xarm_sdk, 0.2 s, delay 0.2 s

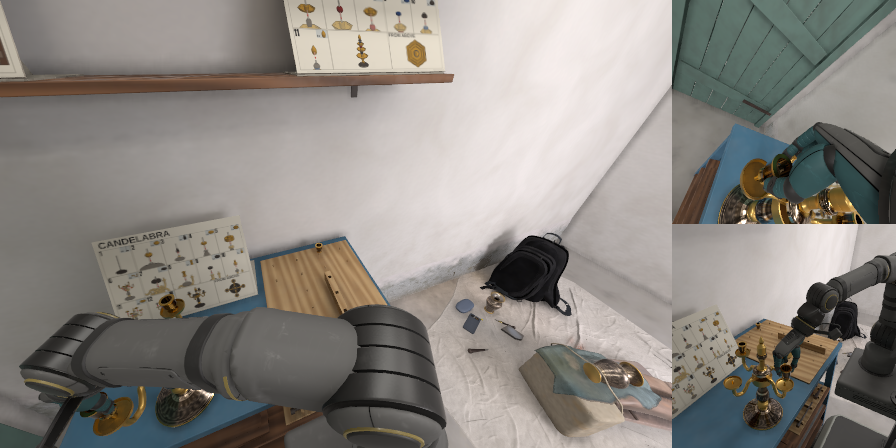R 265 439 267, 0 0 -100, 50 87 0, 13, tips 13 20 105, 13 54 105, 5 37 53. Base. Camera 21 128 707, 76 -29 -59, -36 -93 0
arm.set_servo_cartesian([265.5, 439.1, 266.6, -179.9, -0.3, 150.1])
arm.set_gripper_position(134)
arm.move_thumb(12.9, 20.4, 104.5)
arm.move_index(12.6, 54.1, 105.3)
arm.move_middle(5.5, 37.3, 52.9)
base.move(0.0, 0.0, 0.0)

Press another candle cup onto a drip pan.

arm.set_servo_cartesian([265.8, 440.2, 254.5, -179.9, -0.3, 150.1])
arm.set_gripper_position(0)
arm.move_thumb(15.4, 47.6, 94.7)
arm.move_index(17.5, 28.2, 94.1)
arm.move_middle(5.5, 36.8, 53.2)
base.move(0.1, -0.3, 0.0)
